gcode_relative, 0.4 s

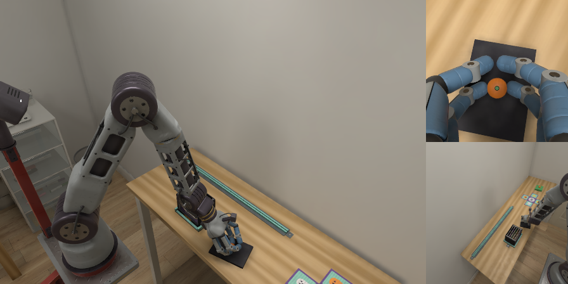R 665 -310 855, 29 -51 -81, -87 -49 0, 3, tips 18 -11 143, 18 8 142, -18 19 145, -18 -19 145. Camera 160 -731 1767, 56 59 -58, 72 -70 -1

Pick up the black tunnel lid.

G91 G1 X0.5 Y3.4 Z42.2 A0.0 B0.0 C-0.5 S2.9
